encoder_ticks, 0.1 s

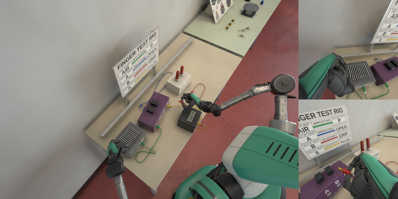R joints 139 41 -132 128 27 -53 166, 559 -41 200, 47 64 -61, 85 -51 12, 2, tips 19 35 106, 18 57 108, 6 45 63, -10 43 56, -22 42 51. L joints 54 103 -34 109 -71 51 -129, 508 390 250, 18 -61 -77, -89 -43 13, 12, tips 17 -28 106, 17 -66 108, 7 -44 74, -10 -40 66, -21 -39 60. Torso joints 195. Base. Camera 149 412 1185, 47 -26 -85, -54 -84 -5
3630,2510,550,3500,2356,1445,3941,2,19,35,106,18,57,108,6,45,63,-10,43,56,-22,42,51,2658,3216,1667,3283,1236,2626,576,12,17,-28,106,17,-66,108,7,-44,74,-10,-40,66,-21,-39,60,195,0,0,2048

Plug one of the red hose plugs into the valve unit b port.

3557,2390,655,3434,2530,1261,3924,0,20,47,100,21,45,101,6,45,63,-10,43,56,-21,41,52,2659,3216,1667,3283,1237,2626,575,11,17,-28,106,17,-66,108,7,-44,74,-10,-41,65,-21,-39,59,195,0,0,2048
